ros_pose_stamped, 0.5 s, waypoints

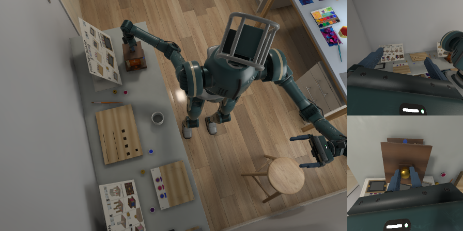R -385 -498 180, 0 0 -100, 96 29 0, 25. L 503 140 577, -9 -99 -7, -97 11 -24, 110. Base. Camera 561 -428 1571, -29 8 -95, 18 98 3
right_pose: {position: {x: -0.3854, y: -0.4980, z: 0.1805}, orientation: {x: -0.597, y: -0.802, z: 0.000, w: 0.000}}
right_gripper: {position: 0.0253}
left_pose: {position: {x: 0.5030, y: 0.1402, z: 0.5774}, orientation: {x: 0.423, y: -0.596, z: 0.516, w: 0.446}}
left_gripper: {position: 0.1100}
base: {forward: 0.0000, left: 0.0000, turn_left: 0.000}

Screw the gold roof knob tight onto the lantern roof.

right_pose: {position: {x: -0.3855, y: -0.4976, z: 0.1798}, orientation: {x: -0.647, y: -0.763, z: -0.001, w: 0.000}}
right_gripper: {position: 0.0353}
left_pose: {position: {x: 0.5029, y: 0.1397, z: 0.5775}, orientation: {x: 0.423, y: -0.596, z: 0.516, w: 0.446}}
base: {forward: 0.0000, left: 0.0001, turn_left: 0.000}
